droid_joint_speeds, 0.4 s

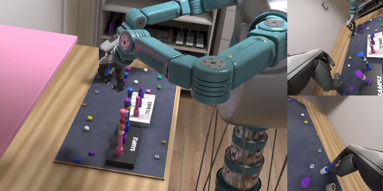R joints 58 42 -68 83 56 -45 11, 574 -216 85, 2 -1 -100, 87 50 2, 0, tips 15 37 125, 16 59 126, 6 44 67. L joints 87 63 -87 111 79 -51 11, 492 226 236, 0 0 -100, -77 64 0, 16, tips 17 -25 106, 17 -69 107, 6 -44 74. Torso joints 348. Base. Camera 305 1497 939, 6 -87 -49, -99 -12 10

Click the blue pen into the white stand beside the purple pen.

[0.04, 0.15, 0.07, 0.53, -0.14, -0.32, 0.36, 1.00, 0.000, 0.000, 0.000, 0.000, 0.000, 0.000, 0.000, 0.003, -0.003, 0.00, 0.00, 0.00, 0.00, 0.00, 0.00, 0.00, 0.83, 0.000, 0.000, 0.000, 0.000, 0.000, 0.000, 0.000, 0.000, 0.000, 0.000, 0.000, 0.000, 0.000]
